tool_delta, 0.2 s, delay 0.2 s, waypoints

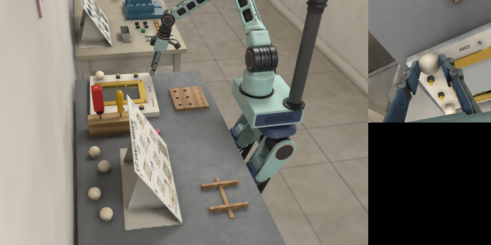R -120 1024 1830, -27 96 -1, 2 0 -100, 42. Base. Camera 1109, 2 59 80, 100 -3 0

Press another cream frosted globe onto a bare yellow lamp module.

R404499511500499500490 B500501500
